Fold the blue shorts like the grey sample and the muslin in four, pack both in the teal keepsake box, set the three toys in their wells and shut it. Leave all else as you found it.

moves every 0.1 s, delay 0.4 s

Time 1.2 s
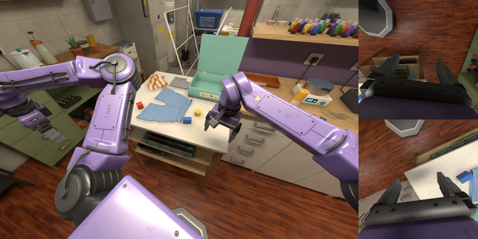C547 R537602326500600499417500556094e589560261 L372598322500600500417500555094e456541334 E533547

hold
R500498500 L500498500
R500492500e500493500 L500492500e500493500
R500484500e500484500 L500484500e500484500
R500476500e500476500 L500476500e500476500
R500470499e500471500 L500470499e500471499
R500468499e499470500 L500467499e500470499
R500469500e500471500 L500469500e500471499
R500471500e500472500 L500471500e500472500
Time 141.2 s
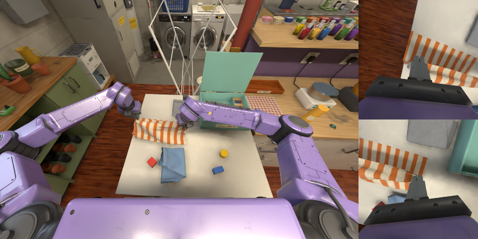C555 R503636341490595531595500532002e589589302 L438635352499598520600500502002e378581283 E500555

R500522514 L500523515497505500500
R501516509500498500500 L501517511498504500500
R501508504
hold
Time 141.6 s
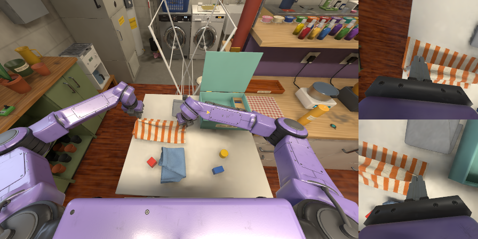C555 R503642345489595530594500535002e588592302 L438641357500599517600500496002e381583286 E500555

hold
hold
R500500500
R498501502 L497501503e501504500
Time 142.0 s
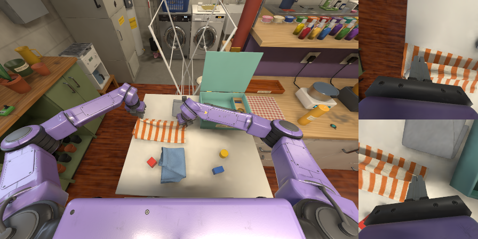C555 R503648349488595529593500537002e587594301 L439648361501599513600500491002e385585289 E500555

R493503505500499500500 L493504507499502501500
R489505508 L489506510498503501500
R488507509500498500500 L488508511498503501500
R490507509500498500500 L490509511498503500500
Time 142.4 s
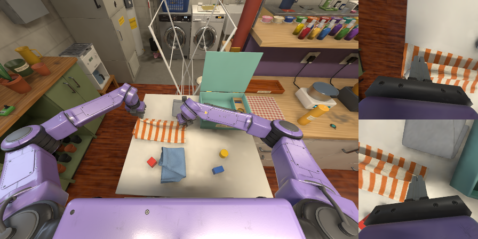C555 R503648349489595529593500537002e587594301 L439648361501599514600500491002e385585289 E500555

R493508507500498500500 L493509509498503500500
R497508506 L497509508
R500508505500499500500 L500508506
R502508505 L501509506
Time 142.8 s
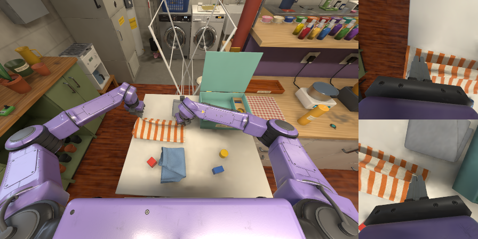C555 R500649352488595529592500538002e583595303 L436650364501599512599501488002e386586290 E500555

R503509504 L502510505
R504510504 L503510504499501500500
R505510504 L504510503
R506511503 L505510503499500501500
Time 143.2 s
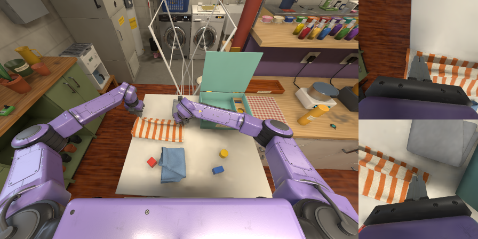C555 R498652354488595528592500540002e581596303 L434653367501600510599500486002e388587292 E500555

R508511502 L507511502
R508510501 L507509501
hold
hold
